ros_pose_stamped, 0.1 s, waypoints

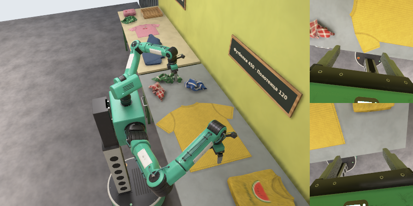R 469 -492 1251, 8 0 -100, 0 -100 0, 102. L 467 269 1253, 9 0 -100, 0 -100 0, 101. Base. Camera 47 -1124 2297, 13 73 -68, 97 -23 -6
right_pose: {position: {x: 0.4689, y: -0.4919, z: 1.2506}, orientation: {x: -0.999, y: -0.001, z: -0.040, w: 0.001}}
right_gripper: {position: 0.1018}
left_pose: {position: {x: 0.4674, y: 0.2694, z: 1.2528}, orientation: {x: 0.999, y: 0.000, z: 0.044, w: 0.001}}
left_gripper: {position: 0.1008}
base: {forward: 0.0000, left: 0.0000, turn_left: 0.000}

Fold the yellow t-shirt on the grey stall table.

right_pose: {position: {x: 0.4671, y: -0.4812, z: 1.2325}, orientation: {x: -0.999, y: -0.001, z: -0.035, w: 0.001}}
right_gripper: {position: 0.1036}
left_pose: {position: {x: 0.4621, y: 0.2646, z: 1.2337}, orientation: {x: 0.999, y: 0.001, z: 0.044, w: 0.003}}
left_gripper: {position: 0.1010}
base: {forward: -0.0006, left: -0.0003, turn_left: -0.001}
